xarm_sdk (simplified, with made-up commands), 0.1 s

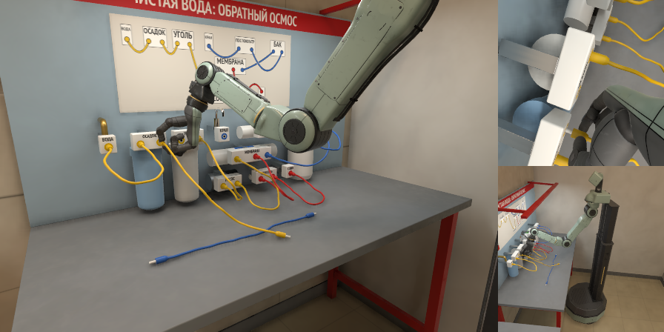R 757 108 239, 58 71 -41, -15 -40 -90, 1, tips 23 41 128, 25 68 131, 8 54 76, -14 52 67. Base. Camera -41 609 396, 64 -73 -24, -76 -65 -1
arm.set_servo_cartesian([756.9, 107.6, 239.3, -114.4, -7.0, -36.2])
arm.set_gripper_position(11)
arm.move_thumb(23.4, 40.8, 128.0)
arm.move_index(24.7, 68.3, 130.8)
arm.move_middle(8.2, 54.4, 75.8)
arm.move_ring(-13.6, 51.5, 67.4)
base.move(0.0, 0.0, 0.0)

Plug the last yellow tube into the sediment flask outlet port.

arm.set_servo_cartesian([761.1, 107.1, 239.2, -114.4, -7.0, -36.2])
arm.set_gripper_position(0)
arm.move_thumb(24.8, 52.5, 123.0)
arm.move_index(26.7, 55.3, 123.8)
arm.move_middle(8.2, 54.4, 76.2)
arm.move_ring(-13.6, 51.0, 67.7)
base.move(0.3, 0.0, 0.0)
